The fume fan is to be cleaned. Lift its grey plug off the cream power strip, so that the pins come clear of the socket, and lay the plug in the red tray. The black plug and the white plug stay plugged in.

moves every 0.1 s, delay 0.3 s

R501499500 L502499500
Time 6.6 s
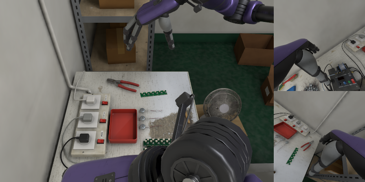C549 R521664464500600500400500500168t526482716i537682718m507683719r478684713l451681680e642652524 L487637284500600500600500500168t526519716i537318718m507317719r478316713l451319680e588621199

hold
Ri501500500m501500500r500482502l500496502
R502499500i503500500m502500500r501428488l503461511 L501499500
Ri504500500m503500500r503398448l510407492
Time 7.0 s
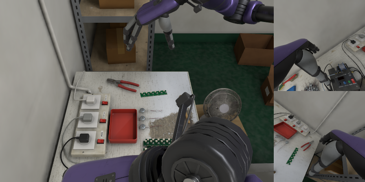C549 R521664464500600500400500500168t526482716i537682718m507683719r478684713l451681680e642652524 L487637284500600500600500500168t526519716i537318718m507317719r478316713l451319680e588621199

Rm503500500r504416408l513396443
Rr503464422l509437421
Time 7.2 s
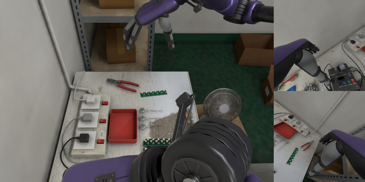C549 R521664464500600500400500500168t526482716i537682718m508683719r478670714l451677682e642652524 L487637285500600500600500500168t526519716i537318718m507317719r478316713l451319680e588621199

Rr501494460l502484440
Rl500501478
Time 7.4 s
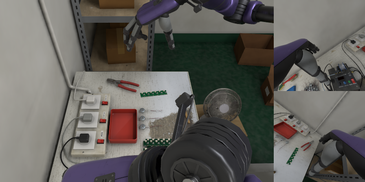C549 R522664464500600500400500500168t526481716i540682718m510683719r480588678l457605683e642652524 L487637284500600500600500500168t526519716i537318718m507317719r478316713l451319680e588621199

Rt500501500i501498501m500499500r501500497l501502491
R497500495t500509502i501488501m500491500l501502495
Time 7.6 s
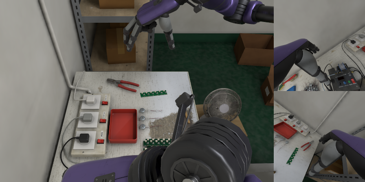C549 R522664464500600500400500500168t526481716i541682718m511683719r482570621l463566620e642652524 L487637284500600500600500500168t526519716i537318718m507317719r478316713l451319680e588621199

R489501488t500514502i500486501m500488500
R481503479t500514501i500489500m500488500
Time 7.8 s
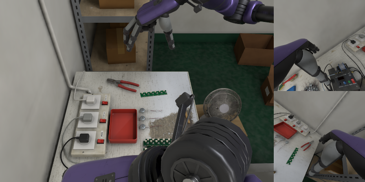C549 R521664464500600500400500500168t526481716i541682718m511683719r482570617l462567609e642652524 L487637284500600500600500500168t526519716i537318718m507317719r478316713l451319680e588621199

R476504473t500508500i500490499m500488500
R474504470i500489500m500488500
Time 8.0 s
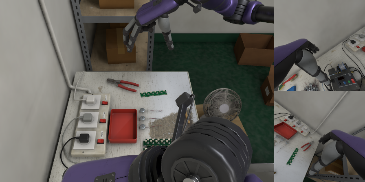C549 R520664463500600500400500500163t526486717i542673720m511677719r483570616l463568605e641653523 L487637285500600500600500500168t526519716i537318718m507317719r478316713l451319680e588621199

R474504469i500489500m500488500
R474504469500500503500t500503498i500488500m500488500
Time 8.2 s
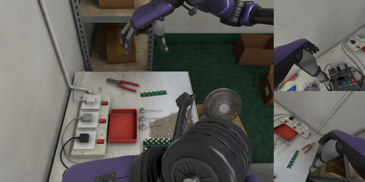C549 R515665458501600500400501500147t526495718i541667720m511670719r483570616l463569604e636654520 L487637284500600500600500500168t526519716i537318718m507317719r478316713l451319680e588621199

R474504469t500510500i500489500m500488500
R474504469t500512500i500489500m500488500
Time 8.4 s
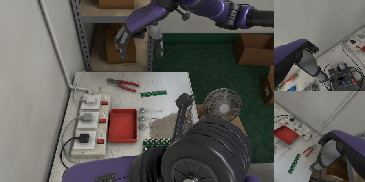C549 R509666451502600500400502500135t526498719i541658719m511661719r483570616l463569604e629654514 L487637284500600500600500500168t526519716i537318718m507317719r478316713l451319680e588621199

R473504469t500511500i500488500m500488500
R473504469t500510500i500488500m500488500
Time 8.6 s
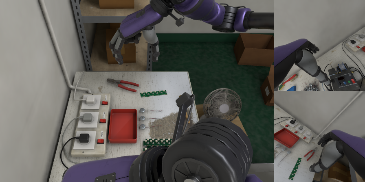C549 R503667445502600500400502500126t526500718i541651719m511653719r483570616l463569604e623655508 L487637284500600500600500500168t526519716i537318718m507317719r478316713l451319680e588621199

R473504470500500504500t500511500i500488500m500488500
R474504470t500511500i500488500m500488500
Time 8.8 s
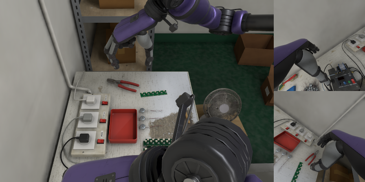C549 R497669438502600500400502500110t526508718i541644720m511645719r483570616l463569604e617655502 L487637284500600500600500500168t526519716i537318718m507317719r478316713l451319680e588621199

R474504469t500511500i500488500m500488500
R474505469t500511500i500495500m500490500
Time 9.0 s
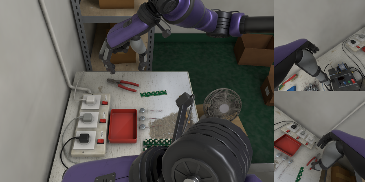C549 R491670432502600500400502500096t526514718i541635720m511638719r483570616l463569604e612655495 L487637284500600500600500500168t526519716i537318718m507317719r478316713l451319680e588621199

R474505469t500511500i500496500m500495500
R474506470500501504500t500511500m500497500
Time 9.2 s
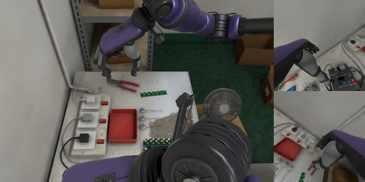C549 R485671425502600500400502500080t526522718i541627720m511630719r483570616l463569604e607655489 L487637284500600500600500500168t526519716i537318718m507317719r478316713l451319680e588621199

R474507471t500512500
R474509471t500505499i500496499m500496499r500500499l500500499e486499469
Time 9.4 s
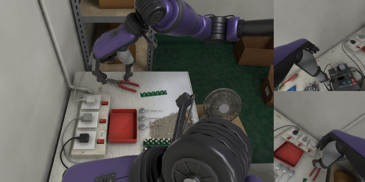C549 R479672419502600500400502500068t526529718i541623720m511623719r483570616l463569604e602654483 L487637284500600500600500500168t526519716i537318718m507317719r478316713l451319680e588621199

R474510471t501521495i499488497m500489496r500501496l500500496e487498469
R475512471t500505499i500498499m500498499r499500500l501500500e489500468
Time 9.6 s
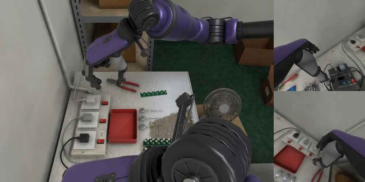C549 R473674412502600501400502500060t526536718i541622720m511622719r483570616l463569604e598653476 L487637284500600500600500500168t526519716i537318718m507317719r478316713l451319680e588621199

R476514471t501517497i499494499m500495498r500501497l501500498e490501467
R478516474t499492503i501507502m500507503r500500502l501500502
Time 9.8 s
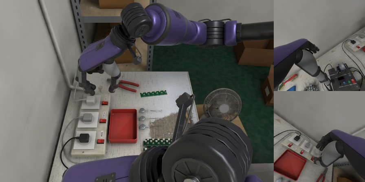C549 R467676406502600501400502500052t527541717i541619719m511619719r483570615l463569604e595651469 L487637284500600500600500500168t526519716i537318718m507317719r478316713l451319680e588621199

R481517478
R486515484
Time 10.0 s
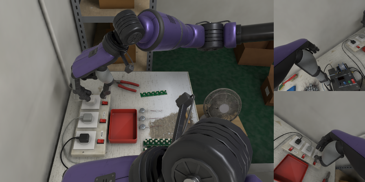C549 R461679400502600500400502500039t527550715i541615718m511615717r483570614l463569603e592650463 L487637284500600500600500500168t526519716i537318718m507317719r478316713l451319680e588621199

R492512489l500500501
R496507494499500505500i500501500
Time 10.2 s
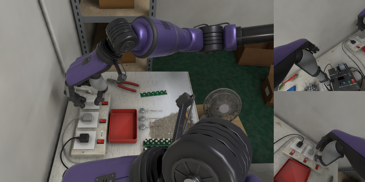C549 R456683395502600501400502500041t527550716i541617719m511618718r483570614l463569603e589649456 L487637284500600500600500500168t526519716i537318718m507317719r478316713l451319680e588621199

hold
R501499500
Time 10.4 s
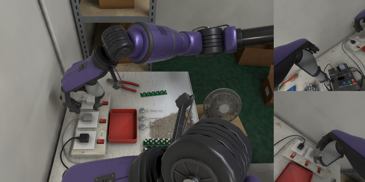C549 R453687391502600501400502500050t526544718i542620719m511621720r483570615l463569604e588648452 L487637284500600500600500500168t526519716i537318718m507317719r478316713l451319680e588621199

hold
hold
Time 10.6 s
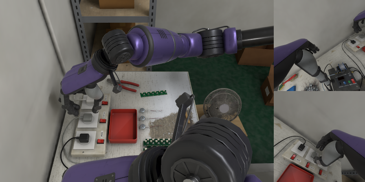C549 R452688390499600501400499500051t526543718i542621719m511621720r483570615l463568604e588650451 L487637284500600500600500500168t526519716i537318718m507317719r478316713l451319680e588621199

hold
hold
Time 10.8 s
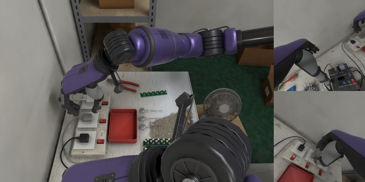C549 R452688390498600500400498500051t526543718i542621719m511621720r483570615l463568604e589651452 L487637285500600500600500500168t526519716i537318718m507317719r478316713l451319680e588621199

R502498500
hold
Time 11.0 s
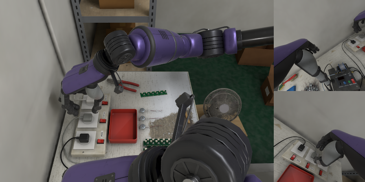C549 R452688390498600500400498500051t526543718i542621719m511621720r483570615l463568604e589651452 L487637284500600500600500500168t526519716i537318718m507317719r478316713l451319680e588621199

hold
R502500500t500502500i500499500m500499500
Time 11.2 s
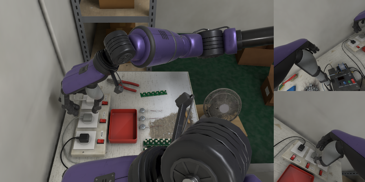C549 R452688390498600500400498500051t526543718i542621719m511621720r483570615l463568604e589651452 L487637284500600500600500500168t526519716i537318718m507317719r478316713l451319680e588621199

R502508500t501505499i500498500m500498499
R501516500t501515497i499493499m500493498r500500496l501500497
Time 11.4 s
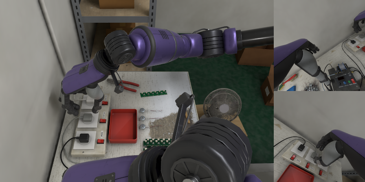C549 R452688390498600500400498500051t526543718i542621719m511621720r483570615l463568604e589651452 L487637284500600500600500500168t526519716i537318718m507317719r478316713l451319680e588621199

R501521500t500505499i500498499m500498499r499500500l501500500
R501519499500501500500t501512498i499494499m500494499r500501497l500500497
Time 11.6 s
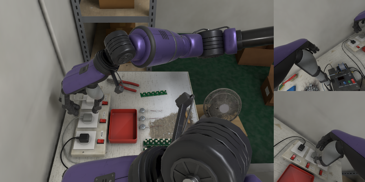C549 R452689390498600500400498500050t526544718i542621719m511620720r483570615l463568604e589651452 L487637284500600500600500500168t526519716i537318718m507317719r478316713l451319680e588621199

R502515499t499492502i500502501m500502501r500500502l500500502
R502511500500500500500
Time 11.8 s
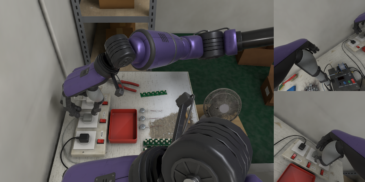C549 R452693390498600500400498500037t527553716i541616719m511616718r483570613l463569603e590653452 L487637284500600500600500500168t526519716i537318718m507317719r478316713l451319680e588621199

R501507501t499490502
R501504500t500497500
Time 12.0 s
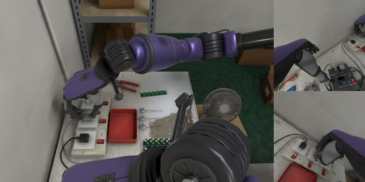C549 R452697390498600500400498501032t527556716i541615718m511615718r483571613l463569602e590655451 L487637284500600500600500500168t526519716i537318718m507317719r478316713l451319680e588621199

hold
hold
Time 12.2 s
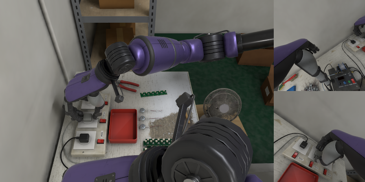C549 R452700390499600500400499501043t526548718i541617719m511617719r483570615l463568604e591656451 L487637284500600500600500500168t526519716i537318718m507317719r478316713l451319680e588621199

hold
Rt500504500i500495500m501496500
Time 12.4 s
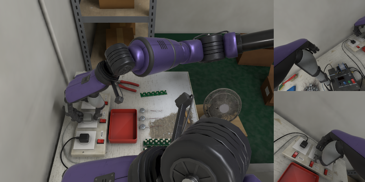C549 R452701390499600500400499501046t526546718i541618720m511618719r483570615l463568604e591657451 L487637284500600500600500500168t526519716i537318718m507317719r478316713l451319680e588621199

Rt500505500
Rt500505500i500494500m500495500
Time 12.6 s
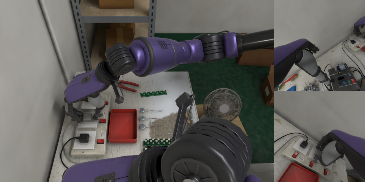C549 R452700390498600500400498501045t526546718i541618720m511618719r483570615l463568604e591657451 L487637284500600500600500500168t526519716i537318718m507317719r478316713l451319680e588621199

Rt500504500i500499500m500494500
R502499500t500504500m500494500
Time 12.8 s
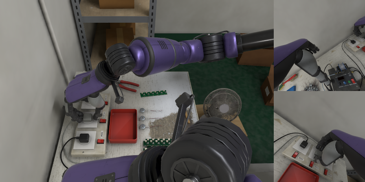C549 R452701390498600500400498501042t526548718i541615720m511617719r483570615l463568604e591657451 L487637284500600500600500500168t526519716i537318718m507317719r478316713l451319680e588621199

Rt501500500i500497499m500499499
Rt502519495i499487497m499490496r500500497l501500497
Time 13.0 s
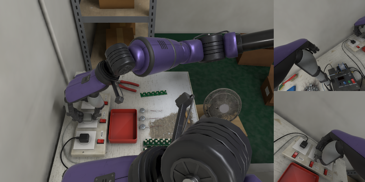C549 R452700390498600500400498501037t526551718i541613720m511615720r483570615l463568604e591657451 L487637284500600500600500500168t526519716i537318718m507317719r478316713l451319680e588621199

Rt504538487i497478494m499480492r500500495l501501495
Rt506552479i496472491m499474489r500500495
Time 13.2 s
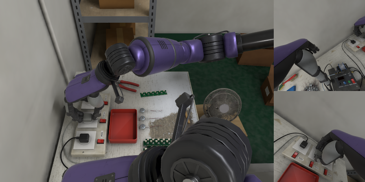C549 R452700390498600500400498501035t526552718i541614720m511613720r483570615l463568604e591657451 L487637284500600500600500500168t526519716i537318718m507317719r478316713l451319680e588621199

Rr500500495l501501496
Rm498475489r500501495l501501496
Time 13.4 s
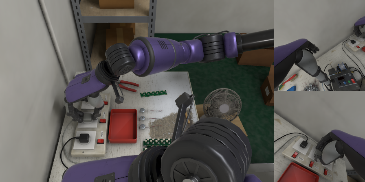C549 R452701390498600500400498501033t526553717i542612720m511612719r483570614l463569603e591657451 L487637284500600500600500500168t526519716i537318718m507317719r478316713l451319680e588621199

Ri496472491m498474489r500501495l501501496
Ri496471490r499501495l500501496
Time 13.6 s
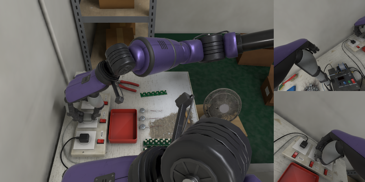C549 R452701390498600500400498501031t526554717i542611720m512612719r483570610l463569600e591657451 L487637284500600500600500500168t526519716i537318718m507317719r478316713l451319680e588621199

Rt506551479r499501495l500501496
R501497500
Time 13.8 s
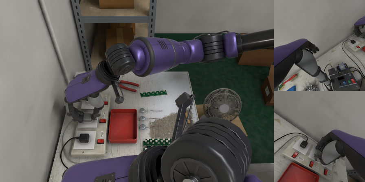C549 R452701390498600500400498501031t526555717i542611720m511612719r483571607l463570597e591657451 L487637284500600500600500500168t526519716i537318718m507317719r478316713l451319680e588621199

R501495500m498473489r500501496l500501496
R502492500
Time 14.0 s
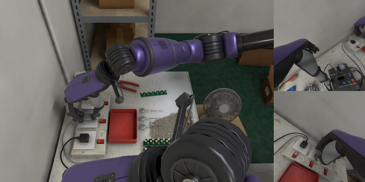C549 R452701390498600500400498501031t526554717i542611720m511612719r483571604l463571594e591657451 L487637284500600500600500500168t526519716i537318718m507317719r478316713l451319680e588621199

R502489500r500502497l500501497
R502485500
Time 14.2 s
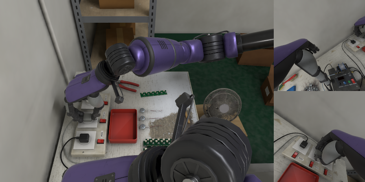C549 R452700390498600500400498501031t526554717i542611720m511612719r483571602l462572592e591657451 L487637284500600500600500500168t526519716i537318718m507317719r478316713l451319680e588621199

R502481500m499473488r499503499
R502477499
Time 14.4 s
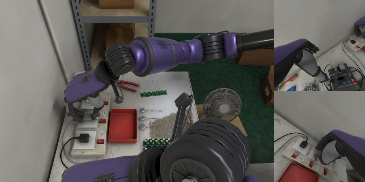C549 R452700390498600500400498501031t526554717i542611720m511612720r483572599l462572590e591657451 L487637284500600500600500500168t526519716i537318718m507317719r478316713l451319680e588621199

R502476499
R501482500e492485491
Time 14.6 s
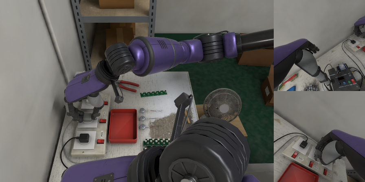C549 R452700390499600500400498501031t526554717i542611720m511612720r483573598l461573589e591657451 L486637284500600500600500500168t526519716i537318718m507317719r478316713l451319680e588621199

R500488500
R501488501
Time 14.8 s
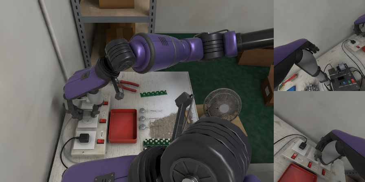C549 R452694390497600500400497501031t526554717i542611720m512611720r482575598l461573589e590655452 L487637284500600500600500500168t526519716i537318718m507317719r478316713l451319680e588621199

R502486500
R502491500
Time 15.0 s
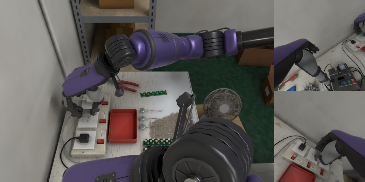C549 R452691390498600500400498501031t526554717i543611720m512611720r482575598l461573589e590653452 L487637284500600500600500500168t526519716i537318718m507317719r478316713l451319680e588621199

hold
hold
